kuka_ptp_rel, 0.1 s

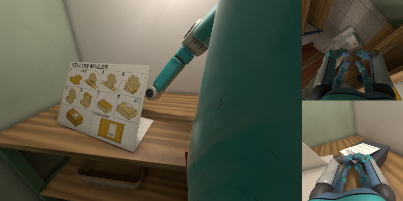R joints 52 73 -102 86 -57 -53 -58, 564 -508 945, 99 -3 -11, -10 -60 -79, 0, tips 0 -6 123, 7 0 122, 0 6 123, -6 0 124. L joints 101 41 -106 108 107 -64 -88, 372 131 987, -14 7 -99, 96 26 -12, 27, tips 0 21 123, 20 0 123, 0 -20 123, -20 0 123. Torso joints 527. Base. Head -60 25. Camera 122 -80 1154, 45 -78 -43, -87 -50 0

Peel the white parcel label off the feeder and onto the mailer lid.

R: PTP_REL {A1 0.39, A2 0.84, A3 0.16, A4 1.39, A5 0.56, A6 0.11, A7 -0.89}
L: GRIP(27.2)
